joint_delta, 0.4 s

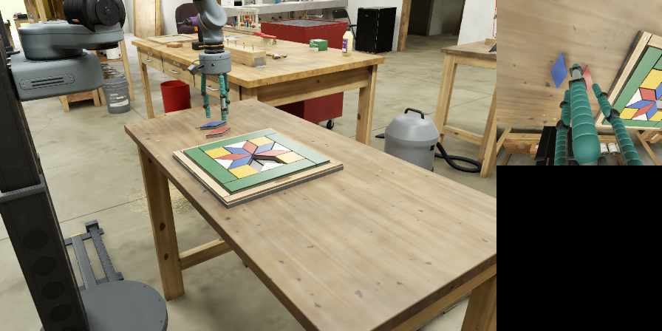R joints 52 -72 52 104 -8 28 -42, 509 6 64, 0 -1 -100, 83 -56 0, 60. Torso joints 880. Base. Camera -8 -1116 451, 44 79 -43, 87 -50 -4

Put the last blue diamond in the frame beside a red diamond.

R452487532475516492512500
